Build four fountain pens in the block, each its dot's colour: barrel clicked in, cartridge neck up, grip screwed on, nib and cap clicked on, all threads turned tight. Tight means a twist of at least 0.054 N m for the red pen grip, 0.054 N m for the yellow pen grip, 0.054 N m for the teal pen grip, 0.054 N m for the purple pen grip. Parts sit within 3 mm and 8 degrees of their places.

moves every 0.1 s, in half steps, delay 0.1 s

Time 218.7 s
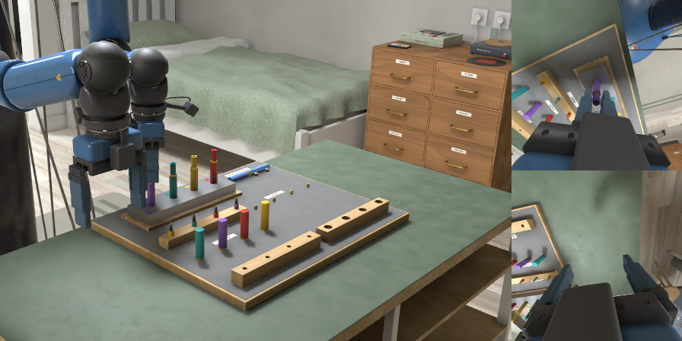C521 R448617502500600500433500426094e386573554 L450636587500600500465500594019e419590663

L500502503500392500500
L501502504500392500500
L501502504500392500500
L503502503500392500500
L501500502500392500500
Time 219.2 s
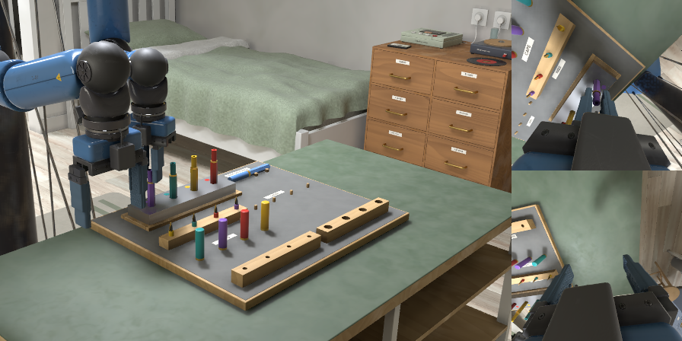C521 R448617502500600500433500426094e386573554 L450636587500600500402500519019e419590663

L500500503500392500500
L500502503500392500500
L501502504500392500500
L501502504499392498500
L500502503499392498500
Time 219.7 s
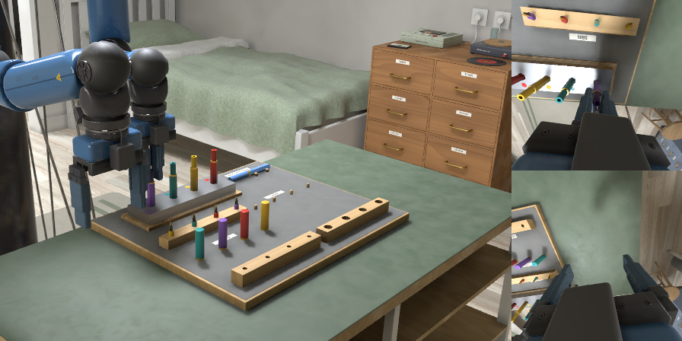C521 R448617502500600500433500426094e386573554 L450636587500600500432500426019e419590663

L500502503498394501500
L500502503498394501500
L501502504500392500500
L501502504500392500500
L500500503498392501500
